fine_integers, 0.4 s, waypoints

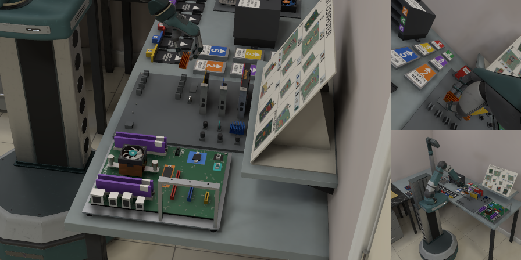R 57 535 104, 2 0 -100, 0 100 0, 16, tips 15 31 124, 24 62 125, 6 62 125. Base. Camera 1657 781 1040, -79 -11 -60, -15 99 2
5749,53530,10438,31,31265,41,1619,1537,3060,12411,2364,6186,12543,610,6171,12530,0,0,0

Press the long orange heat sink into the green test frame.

5788,53136,11357,20,31271,-22,144,1787,5479,11520,2174,4927,12123,558,4871,11975,3,0,1
